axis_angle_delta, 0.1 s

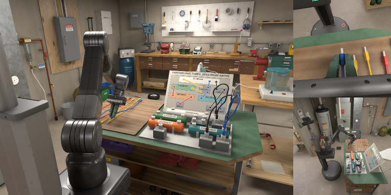R 489 157 950, -60 2 -80, 5 100 -1, 13. Base. Camera -433 -467 1445, 86 37 -33, 39 -92 -2

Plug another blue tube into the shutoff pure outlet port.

position: -0.5 -1.1 4.7; rotation: -0.48 -0.65 -0.59 13.6; gripper: 0.0
base: 0.0 0.0 0.0
